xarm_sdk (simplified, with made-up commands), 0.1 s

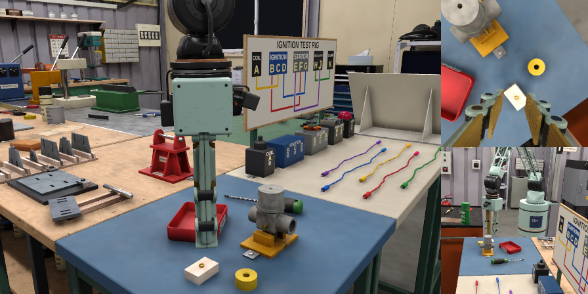R 664 -464 86, 0 0 -100, -71 -70 0, 40. Camera 272 -836 359, 73 63 -25, 65 -76 -1
arm.set_servo_cartesian([664.3, -464.1, 86.1, -180.0, -0.2, -45.2])
arm.set_gripper_position(192)

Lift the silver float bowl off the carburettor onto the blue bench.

arm.set_servo_cartesian([701.4, -470.5, 131.1, -180.0, -0.1, -45.2])
arm.set_gripper_position(322)
